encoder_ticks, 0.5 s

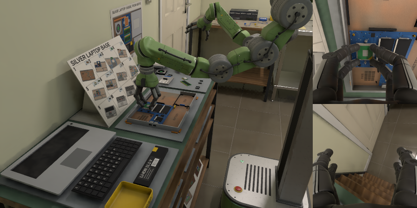R joints 23 -11 62 76 133 101 -74, 563 -475 959, 50 -50 -71, -86 -36 -35, 126, tips 18 -74 147, 18 74 147, -18 74 147, -18 -74 147. L joints 17 27 26 59 121 147 104, 588 351 836, 0 0 -100, -100 0 0, 19, tips 18 17 146, 18 -18 146, -18 -18 146, -18 19 147. Torso joints 643. Base. Camera 183 1308 1392, 31 -82 -47, -94 -35 -1
2310,1920,2751,2914,3562,3197,1211,126,18,-74,147,18,74,147,-18,74,147,-18,-74,147,2240,2357,2343,2720,3426,3716,3234,19,18,17,146,18,-18,146,-18,-18,146,-18,19,147,643,0,0,2048

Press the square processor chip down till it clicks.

2310,1920,2751,2914,3562,3198,1211,126,18,-74,147,18,74,147,-18,74,147,-18,-74,147,2241,2357,2341,2721,3429,3714,3235,30,18,23,147,18,-22,147,-18,-24,147,-18,23,147,643,0,0,2048
